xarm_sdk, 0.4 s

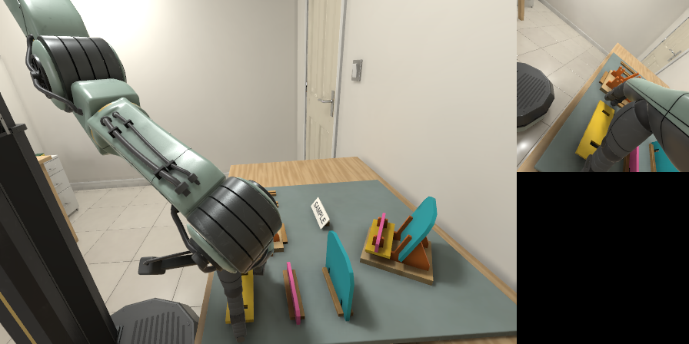R 415 -369 877, 0 1 -100, 25 97 1, 115, tips 19 -22 144, 29 136 145, 6 136 149, -13 48 80. Camera 381 -684 1241, 22 89 -41, 96 -27 -6
arm.set_servo_cartesian([414.7, -369.1, 876.8, 179.7, 0.0, 165.7])
arm.set_gripper_position(850)
arm.move_thumb(18.6, -22.2, 144.0)
arm.move_index(28.6, 135.7, 144.8)
arm.move_middle(5.6, 135.9, 148.7)
arm.move_ring(-13.3, 48.4, 79.6)

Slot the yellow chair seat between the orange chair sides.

arm.set_servo_cartesian([414.5, -368.3, 876.7, 179.7, 0.0, 165.7])
arm.set_gripper_position(737)
arm.move_thumb(19.4, -8.5, 148.3)
arm.move_index(30.4, 121.8, 149.6)
arm.move_middle(8.3, 118.6, 149.8)
